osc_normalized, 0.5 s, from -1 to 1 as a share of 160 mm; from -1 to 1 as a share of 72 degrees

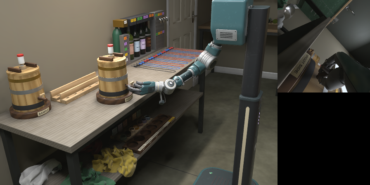R 517 246 86, 99 8 13, -8 100 1, 8, tips 14 33 124, 23 54 125, 6 59 126, -10 43 56, -22 42 51. Base. Camera -336 1548 676, 49 -79 -37, -86 -51 -4

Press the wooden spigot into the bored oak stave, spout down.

[-0.085, 0.003, -0.010, 0.000, 0.000, 0.000, 1.00, 0.003, 0.006, -0.003, 0.000, 0.000, 0.000, 0.000, 0.000, 0.000, 0.000, 0.000, 0.000, 0.000, 0.000, 0.000, 0.004, 0.000, -0.001]
